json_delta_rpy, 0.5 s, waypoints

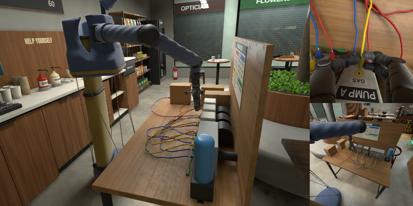R 787 -408 93, 6 -3 -100, 20 98 -2, 6, tips 0 -15 158, 15 12 159, -15 14 159. Base. Camera 543 -1743 637, -5 94 -34, 100 4 -5

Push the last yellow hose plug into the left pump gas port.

{"arm": {"position": {"x": 16.3, "y": -5.2, "z": 0.5}, "rotation": {"roll": -0.1, "pitch": -0.1, "yaw": 0.1}, "grip": 0.00, "thumb": {"thumb_x": 0.0, "thumb_y": 18.4, "thumb_z": -12.2}, "index": {"index_x": 0.0, "index_y": -15.1, "index_z": -8.5}, "middle": {"middle_x": 0.0, "middle_y": -15.1, "middle_z": -8.4}}, "base": {"forward": 0.3, "left": -0.1, "turn_left": 0.0}}
